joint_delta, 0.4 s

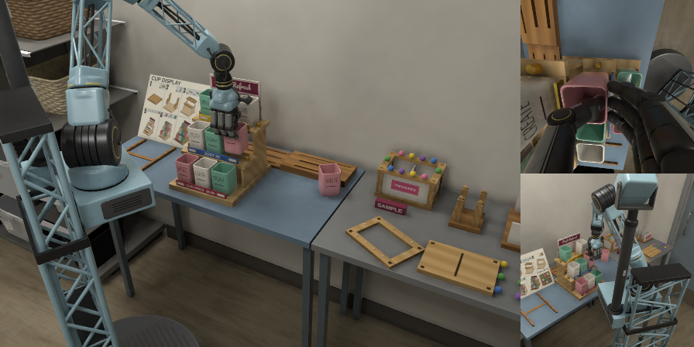R joints -63 30 -56 125 40 41 130, 564 150 252, 5 2 -100, -87 -49 -5, 0, tips 0 -13 176, 30 8 178, 0 8 178, -30 9 177. Torso joints 598. Base. Camera -137 -1249 1020, 43 74 -52, 85 -52 -3

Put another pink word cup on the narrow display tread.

R508518507487499516505501t500524487i500487494m500486494r500488495 B500500500
